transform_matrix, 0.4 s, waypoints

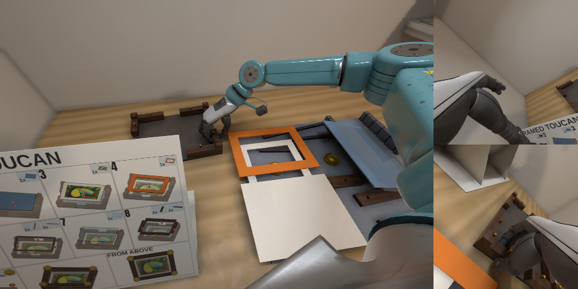R 541 -225 33, 0 0 -100, 31 95 0, 25, tips 14 27 124, 25 66 126, 7 68 125. L 387 190 483, 31 0 -95, -95 0 -31, 96, tips 15 12 123, 21 -106 124, 4 -106 125. Base. Head -28 49. Camera 180 -36 458, 58 -31 -75, -47 -88 0
right matrix: -0.951 0.309 0.004 0.541 0.309 0.951 0.004 -0.225 -0.002 0.005 -1.000 0.033; gripper: 0.025; thumb: 0.014 0.027 0.124; index: 0.025 0.066 0.126; middle: 0.007 0.068 0.125
left matrix: -0.002 -0.952 0.307 0.387 -1.000 0.004 0.004 0.190 -0.005 -0.307 -0.952 0.483; gripper: 0.096; thumb: 0.015 0.012 0.123; index: 0.021 -0.106 0.124; middle: 0.004 -0.106 0.125
base: 0.000 0.000 0.000
head: -0.487 0.855

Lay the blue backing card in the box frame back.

right matrix: -0.950 0.314 -0.002 0.541 0.314 0.950 -0.005 -0.224 0.000 -0.005 -1.000 0.036; gripper: 0.033; thumb: 0.015 0.023 0.124; index: 0.024 0.071 0.125; middle: 0.006 0.071 0.126
left matrix: 0.005 -0.953 0.303 0.387 -1.000 -0.005 0.001 0.190 0.000 -0.303 -0.953 0.483
base: -0.001 -0.001 0.000
head: -0.481 0.854
